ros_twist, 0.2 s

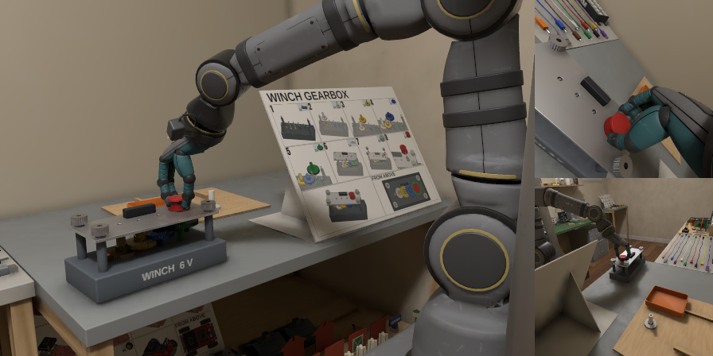R 477 125 102, 0 0 -100, 100 4 0, 20, tips 12 23 104, 21 55 105, 5 56 105. Base. Camera -160 508 290, 73 -65 -20, -67 -75 -1

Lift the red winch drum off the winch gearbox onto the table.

twist: {linear: {x: 0.001, y: 0.002, z: 0.012}, angular: {x: 0.00, y: 0.00, z: 0.00}}
gripper: {position: 0.006}
thumb: {thumb_x: 0.000, thumb_y: 0.007, thumb_z: -0.005}
index: {index_x: -0.001, index_y: -0.007, index_z: -0.004}
middle: {middle_x: -0.002, middle_y: -0.007, middle_z: -0.003}
cmd_vel: {linear: {x: 0.000, y: 0.000}, angular: {z: 0.00}}
